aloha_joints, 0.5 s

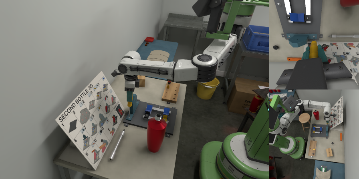R joints -77 82 97 81 -83 -82 163, 771 294 169, 0 0 -100, -21 98 0, 27. Torso joints 496. Base. Camera 530 1092 797, 22 -79 -57, -96 -29 4
[-1.345, 1.432, 1.686, 1.414, -1.449, -1.434, 2.848, 0.29, 0.496, 0.000, 0.000, 0.000]

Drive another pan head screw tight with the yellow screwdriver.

[-1.350, 1.431, 1.670, 1.425, -1.443, -1.451, 2.472, 0.00, 0.496, 0.000, 0.000, 0.000]
